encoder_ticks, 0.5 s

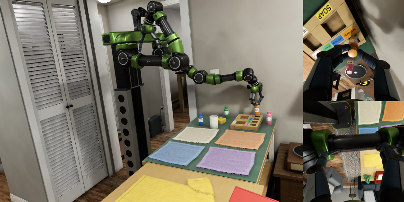R joints 2 76 131 1 113 -2, 264 -208 1441, 0 0 -100, 100 0 0, 126, tips 0 -75 146, 12 74 147, -12 74 147. L joints 5 51 46 -31 -69 -128, 783 347 952, 0 0 -100, 61 79 0, 14, tips 0 16 145, 12 -16 146, -12 -14 146. Torso joints 648. Base. Camera 1072 -1461 1437, -54 81 -22, 84 53 -12
2073,2918,3538,2059,3330,2029,126,0,-75,146,12,74,147,-12,74,147,2102,2623,2566,1692,1260,591,14,0,16,145,12,-16,146,-12,-14,146,648,0,0,2048

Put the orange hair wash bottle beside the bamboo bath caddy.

2073,2918,3538,2059,3330,2029,126,0,-75,146,12,74,147,-12,74,147,2106,2665,2483,1691,1279,606,0,0,8,142,12,-8,143,-12,-9,144,648,0,0,2048
